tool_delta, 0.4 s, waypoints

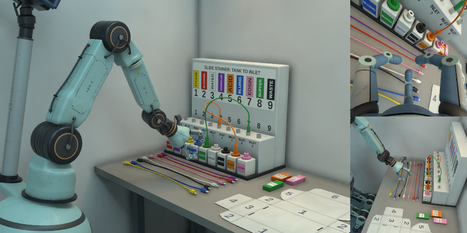R 82 494 1678, 64 63 44, 64 -13 -75, 32, tips 0 -24 133, 21 12 133, -21 12 133. Base. Camera 610, 0 21 98, 100 0 0

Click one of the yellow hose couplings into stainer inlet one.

R400573461507455477499t500500500i500500500m501500500 B500500500
